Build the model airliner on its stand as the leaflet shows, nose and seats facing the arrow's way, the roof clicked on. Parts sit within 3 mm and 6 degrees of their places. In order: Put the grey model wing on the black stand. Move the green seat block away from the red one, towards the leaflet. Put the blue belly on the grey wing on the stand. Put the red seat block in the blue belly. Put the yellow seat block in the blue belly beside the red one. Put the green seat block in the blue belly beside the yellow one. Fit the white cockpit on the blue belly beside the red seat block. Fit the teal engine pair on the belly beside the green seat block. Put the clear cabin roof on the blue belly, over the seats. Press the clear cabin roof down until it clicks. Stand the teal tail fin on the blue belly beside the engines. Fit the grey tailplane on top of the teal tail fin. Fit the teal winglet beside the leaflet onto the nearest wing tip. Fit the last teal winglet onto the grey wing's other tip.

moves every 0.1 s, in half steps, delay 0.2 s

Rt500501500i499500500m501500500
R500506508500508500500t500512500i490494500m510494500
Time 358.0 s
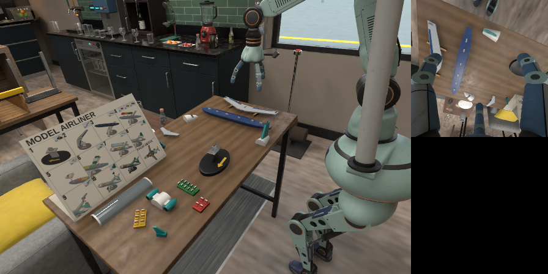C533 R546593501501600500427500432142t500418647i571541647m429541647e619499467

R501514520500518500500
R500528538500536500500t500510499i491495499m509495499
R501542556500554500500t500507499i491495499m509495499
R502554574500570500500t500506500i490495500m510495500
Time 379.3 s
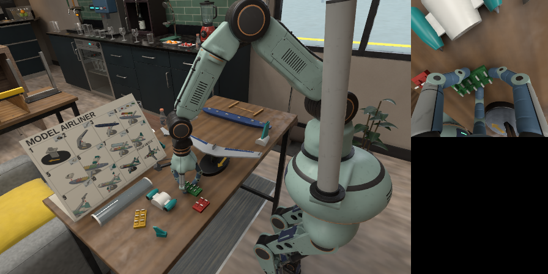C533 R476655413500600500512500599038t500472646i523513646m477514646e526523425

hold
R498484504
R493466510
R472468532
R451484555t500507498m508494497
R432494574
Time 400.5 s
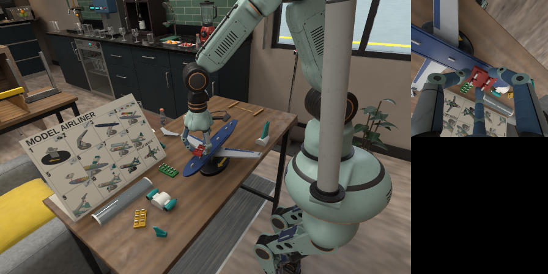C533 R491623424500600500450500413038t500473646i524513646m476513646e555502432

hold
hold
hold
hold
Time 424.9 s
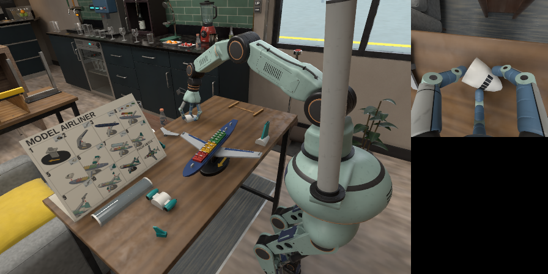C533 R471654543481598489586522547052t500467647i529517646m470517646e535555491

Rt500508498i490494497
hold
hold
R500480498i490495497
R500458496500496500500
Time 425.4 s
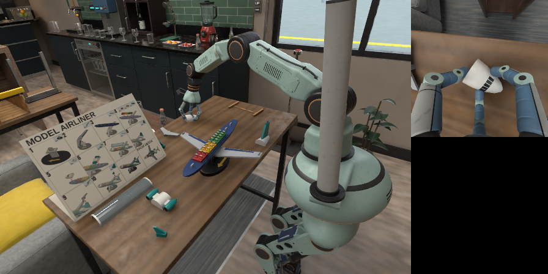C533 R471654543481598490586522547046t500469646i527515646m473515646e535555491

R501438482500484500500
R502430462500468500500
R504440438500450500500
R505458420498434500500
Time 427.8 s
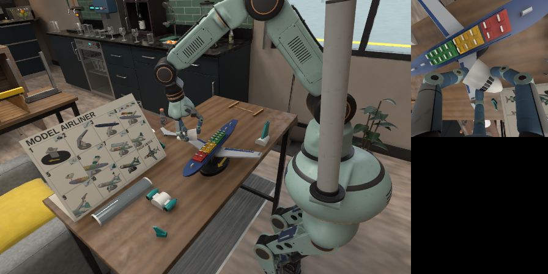C533 R481619438521598507407522470046t500469646i527515646m473516646e541511435

R507484409500428498500
R507490411500430498500
R506512428498444500500
R505532448498460500500
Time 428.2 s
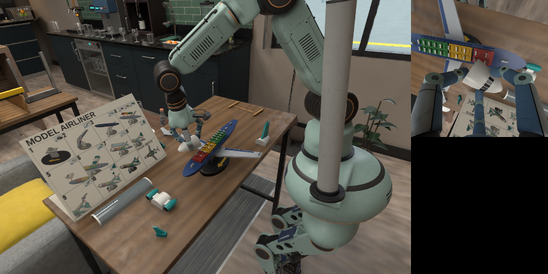C533 R482616421516597517433523429046t500469646i527516646m472515646e544508425

R502540472498476500500
R501536490
R500520500t500506498i491494497m511495496
R500506502500500500500
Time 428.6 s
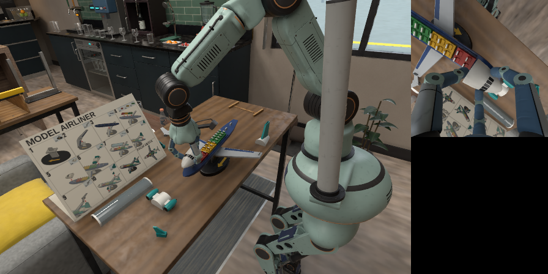C533 R483623411511597519455522414046t500469646i527516646m472515646e542510422

R500500500
hold
hold
hold
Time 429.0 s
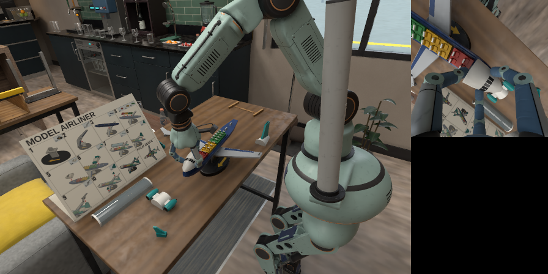C533 R483624411511597519455522414046t500469646i527515646m473515646e542510422

hold
R498506502
R496510504498502500500
R496508504
R498506502
R500506500
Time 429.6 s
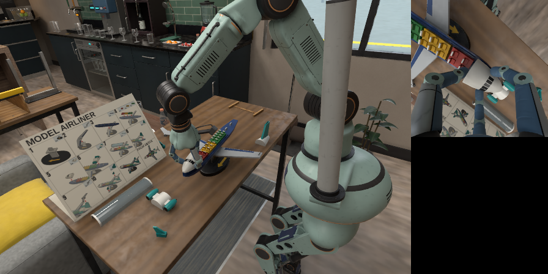C533 R482626412511598518454521414046t500469646i527515646m473515646e541511422

R500510500i489496497
R500514500
R500514500
R500510500
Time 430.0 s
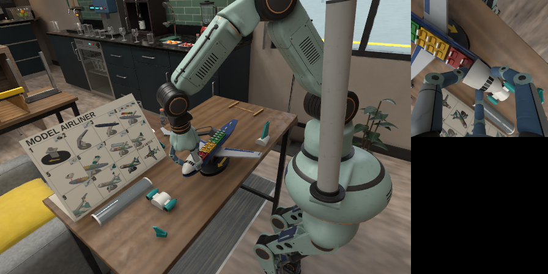C533 R482628412511598519454522414046t500469646i527516646m473515646e539511422

hold
hold
hold
hold
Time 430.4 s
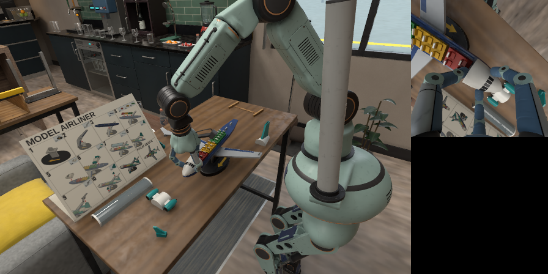C533 R482629412511598519454522414047t500469646i527516646m472515646e539512421

Rt500503499i495498498m505497498
Rt500501500i499500500m501500500
Rt500498500i502501500m498501500
Rt500497500i502501500m498502500
Ri502501500
Rm499501500
Rt500499500i501501500
hold
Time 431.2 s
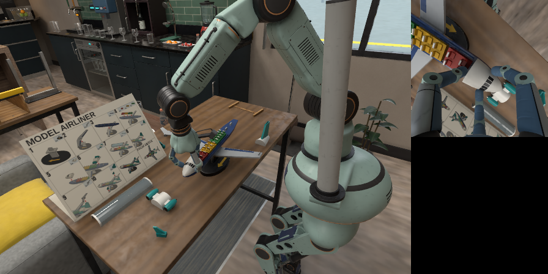C533 R482629412511598519454521414054t500465646i530517646m470517646e539512421

Rt500499500
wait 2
R500484500
R498466500t500494500i506503500m494504500
R490458493498502502500t500490500i509505500m491505500
R475462483496504502500
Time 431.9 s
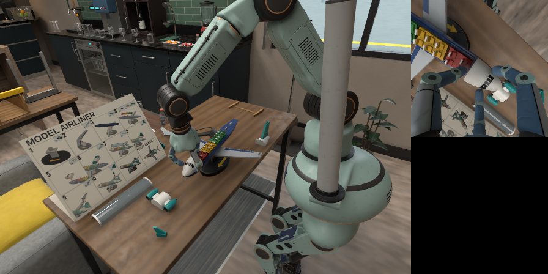C533 R482625412511598519454521414056t500463646i531518646m469518646e541511422

R452484471490506505500
R431508460486510507500
R419522453487512511500
R415530449485512513500
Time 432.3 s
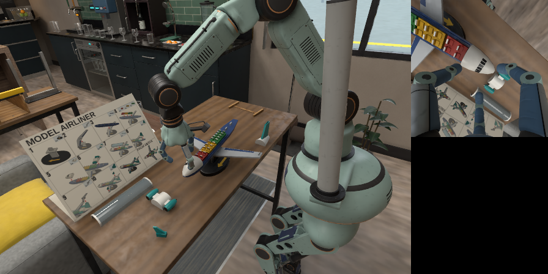C533 R473621406508599512449514415073t500455646i539522646m461522646e537513421

R425542454487510511500
R442556465489508509500
R462568476492506506500
R479570487496504504500
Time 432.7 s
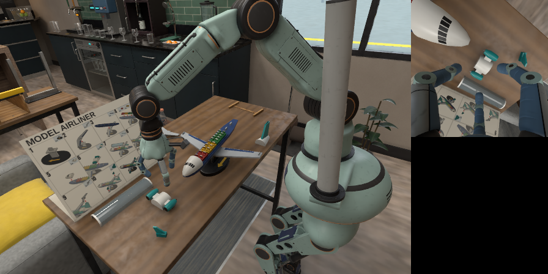C533 R455632395502600501441502419074t500455646i539522646m461522646e526523417

R490556495
R498538498498500502500
R502518500
hold
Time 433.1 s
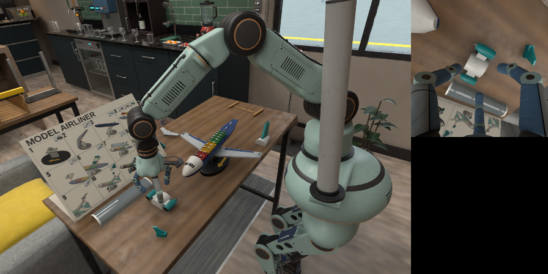C533 R454643394500600500441500420074t500455646i539522646m461522646e521530415

R500500502
hold
hold
hold
R498514502
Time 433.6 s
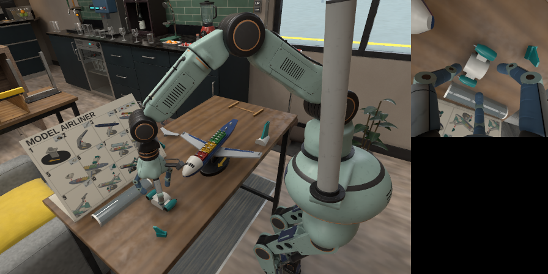C533 R454643394500600500441500420074t500455646i539522646m461522646e521530415

R496530502
R496538502
R498538502i499500500
R500532500t500504500i495497500m505498500
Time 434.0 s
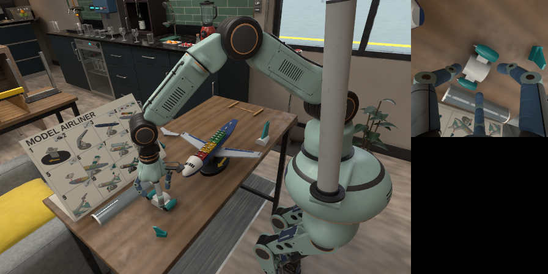C533 R453649394500600500441500420074t500455646i539522646m461522646e519533415

R500522500t500503500i498499500m502499500
R502512500t500504500i496498500m504498500
Rt500501500i501500500m500500501
Rt500499500
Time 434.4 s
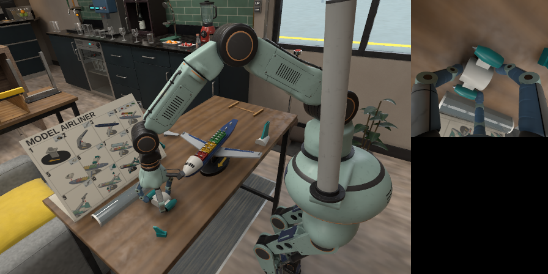C533 R453654394500600500441500420068t500458646i536521646m464521646e517536415

Rt500506500i495497500m505497500
Rt500501500i498499500m502499500
Rt500504499i494497499m506497498
Rt500507498i491495497m509494497
Rt500509498i490494497m510493497
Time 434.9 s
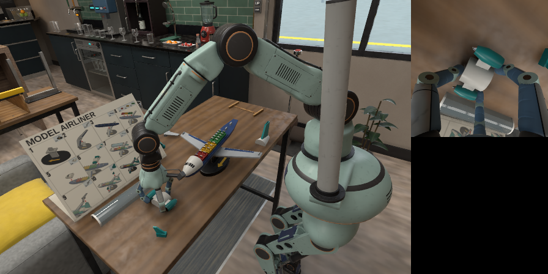C533 R453654394500600500441500420063t500459647i534520646m466520647e517536415

Rt500511498i491493498m509494498
Ri492492498m507495499
Rm506495499
hold
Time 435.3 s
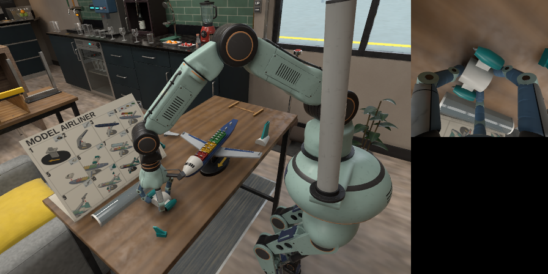C533 R453654394500600500441500420057t500461646i530519646m471518645e517536415

R500496500
R500480500
R500458500i493491498m506494498
R500434500
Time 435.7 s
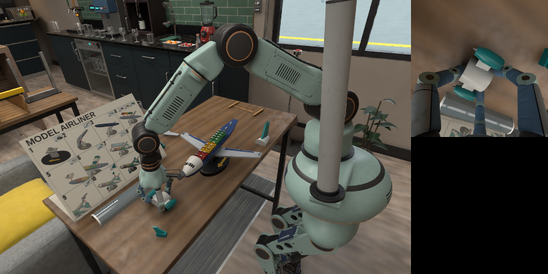C533 R453653394500600500441500420057t500461646i530519646m471518646e518535415

R500416500
R504406504
R509406511
R522414525i493490497m505494498
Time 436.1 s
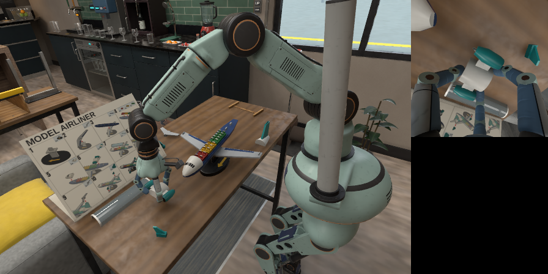C533 R453637394500600500441500420057t500461646i531519646m471518646e524526416

R534422540500498500500
R552440563500496500500
R567462582502494498500
R576482592502494498500
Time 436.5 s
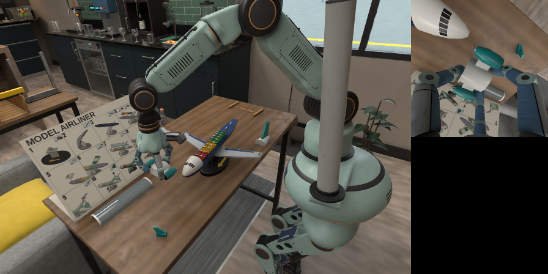C533 R459619401499600500441499419057t500460646i531518646m471518646e535514422

R580496591m504494499
R578502591502496498500
R578504593502494498500
R580504595502494500500
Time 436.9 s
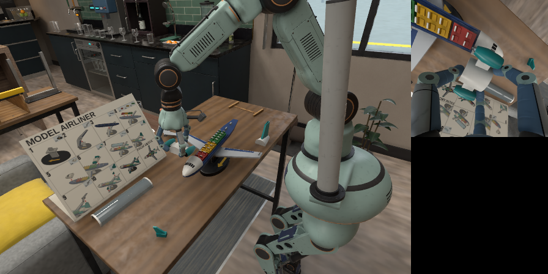C533 R475616421500600500444500417057t500460647i531518646m471518646e550505431

R580504591502496500500
R580502593502496498500
R578502593502494498500m503494499
R578504593502494498500
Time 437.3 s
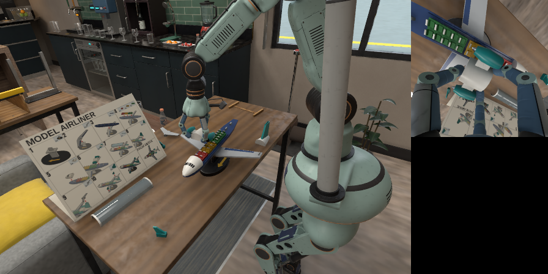C533 R495617444500600500448500414057t500460647i531518646m471518646e563500437

R576504590502496498500
R563508576502496498500
R548514557
R526524534
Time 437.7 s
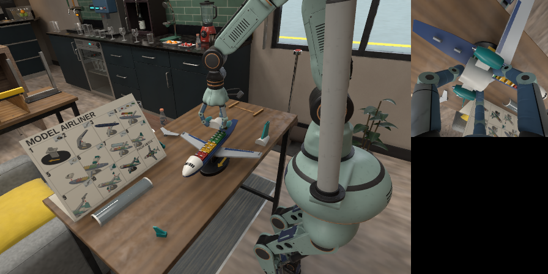C533 R511618463500600500452500413057t500460647i531518646m471518646e571497439

R511530515
R502520504
R500506500502500500500
Rm502494499
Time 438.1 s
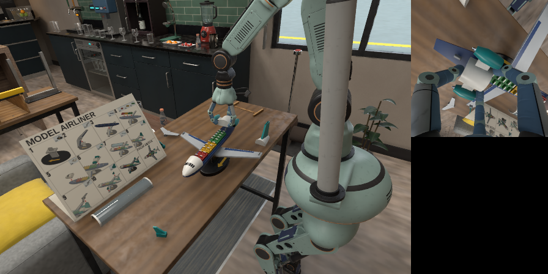C533 R515623468501600500452500412057t500460647i531518646m471518646e569498441

hold
hold
hold
hold
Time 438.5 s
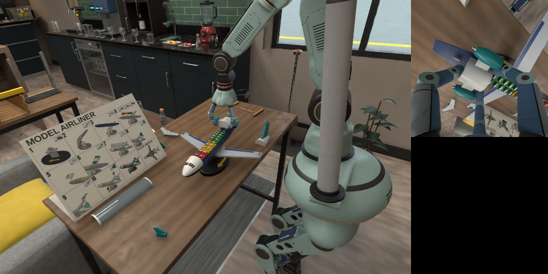C533 R515623468500600501452501412057t500460647i531518646m470517646e569498441

R500510498500500502500
R500518496
R500518498
R500514500
R500514500
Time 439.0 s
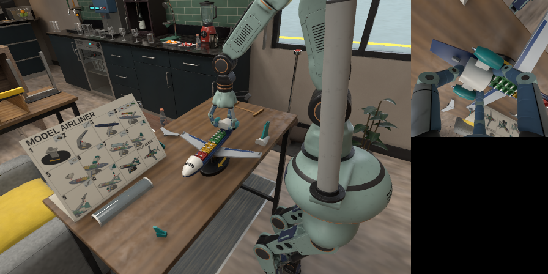C533 R514626468500600501452501412057t500460647i531518646m470517646e568499442

R500514500
R500510500
hold
hold
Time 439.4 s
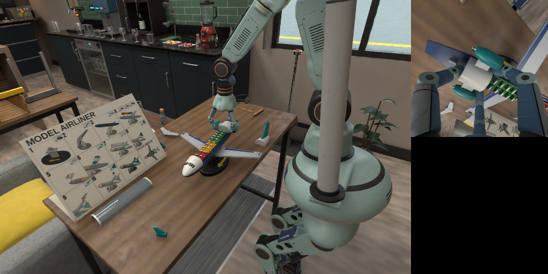C533 R515629468500600501452501412057t500460647i531518646m470517646e565500443

hold
hold
Rt500506499i497495499m501497499
Rt500501500i499500500m501500500
Rt500498500i502501500m498501500
Rt500496500i504502500m496502500
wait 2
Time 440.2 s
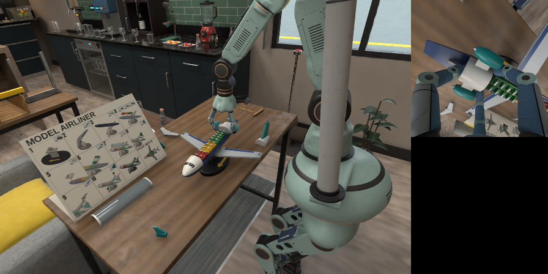C533 R514629468500600501452501412062t500457647i532520646m469519646e565500443

Rt500501500
hold
hold
Ri502501500m497502500
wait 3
R500484500i501500501
R500466500
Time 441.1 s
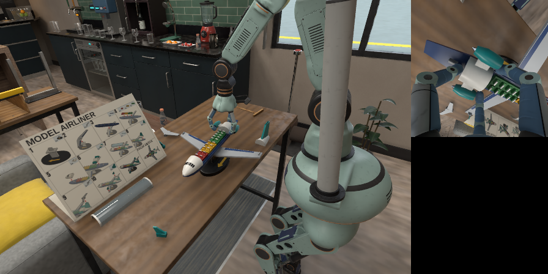C533 R514629468500600501452501412069t500457647i536521646m464521646e565500443

R502450500
R502438500m499500501
R500448500
R498464500500500500500
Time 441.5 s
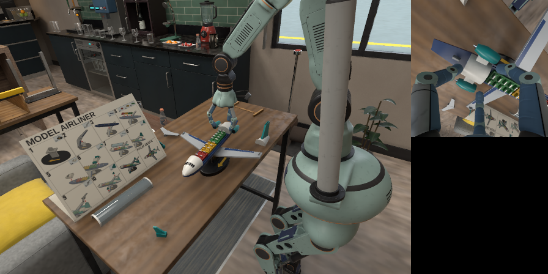C533 R515620468499600501452501412069t500457647i537522647m464521646e573497439

R500484500
R500496500
hold
hold
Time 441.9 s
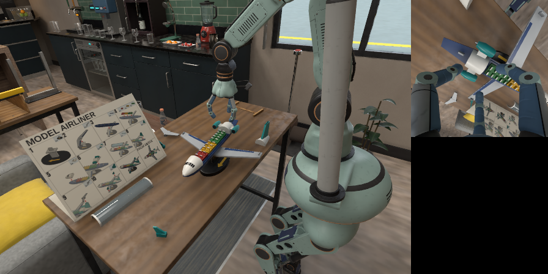C533 R514614468499600501452501412070t500457647i537521647m463521647e576496438

hold
B500502500
B500505500
B501510500
B501514500
B501517500
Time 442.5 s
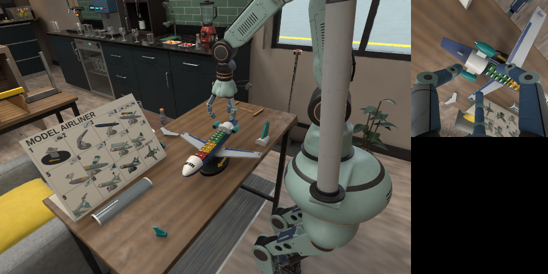C533 R513614466499600501452501412070t500457647i537521647m463521647e574496436

B501520499
B501524499
B501527500
B501529500
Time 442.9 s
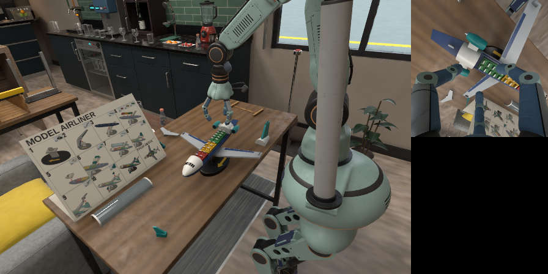C533 R508614460499600501452500412070t500457647i537521647m463521647e569496429

B502531499
B502533499
B502535500
B502537500
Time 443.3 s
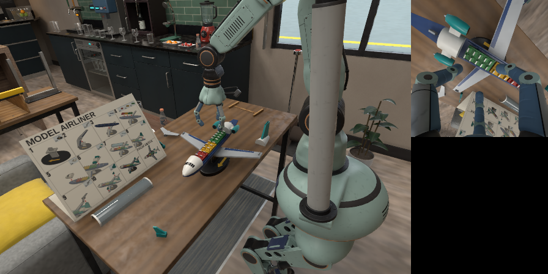C533 R499614449499600501451501413070t500457647i537521647m463521647e560496419

B502537499
B502537499
B502538499
B501538500
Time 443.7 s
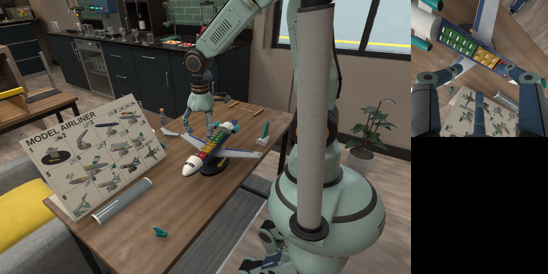C533 R490614438499600501451501413070t500457647i537521647m463521647e550496406

B501537500
B502535499
B502533499
B502531500
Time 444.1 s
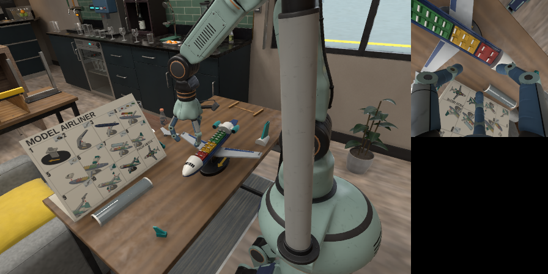C533 R479614425499600501451501413070t500457647i537521647m463521647e539496393

B502530500
B501527499
B501524499
B501521500
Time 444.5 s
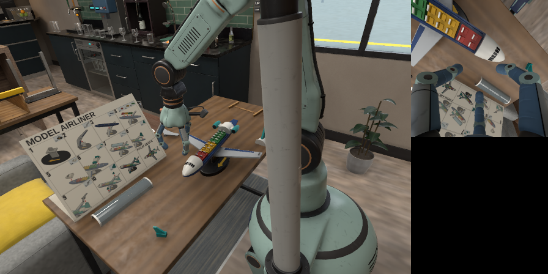C533 R471614414499600501451501413070t500457647i537521647m463521647e531496383

B501518500
B501514500
B500510500
B500506500
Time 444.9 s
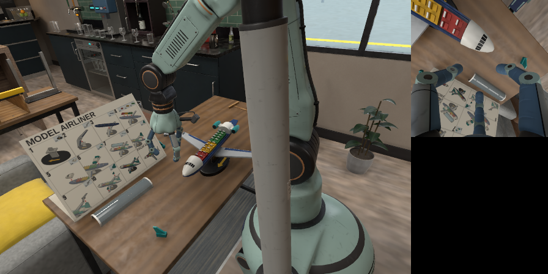C533 R465614408499600501451501413070t500457647i537521647m463521647e526496377

hold
hold
hold
R486508499500508500500t500492500i508504500m493504500
